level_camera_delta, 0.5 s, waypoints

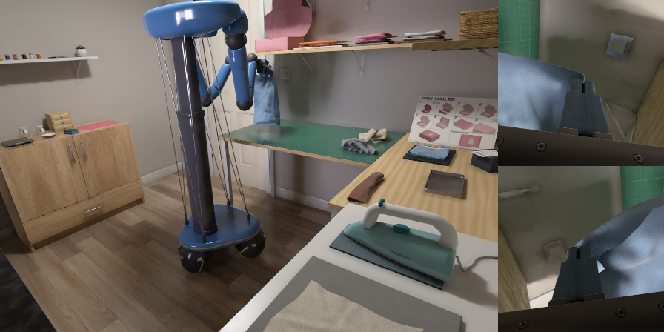R 146 139 2174, 58 44 68, -29 90 -34, 3. L 0 139 2301, 58 44 68, 29 -90 33, 2. Base. Camera 1380, -2 36 93, 100 6 0

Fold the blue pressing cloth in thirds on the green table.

R483507481493500506502 L488505485495500504499 B500500500
